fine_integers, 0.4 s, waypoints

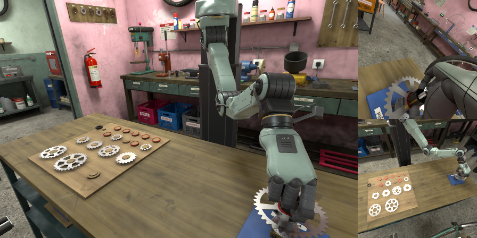R 774 312 112, 1 1 -100, 98 20 1, 24, tips 22 27 129, 23 85 131, 8 54 77, -13 51 69. Base. Camera 1150 226 450, -86 -36 -37, -36 93 -5
77375,31159,11184,19799,24346,231,2370,2184,2663,12900,2265,8498,13091,795,5388,7687,-1337,5143,6895,0,0,0

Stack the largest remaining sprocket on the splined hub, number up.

77386,31169,12169,19799,24345,232,2500,2189,2515,12897,2270,8640,13080,795,5213,8898,-1339,4865,7862,-1,0,1
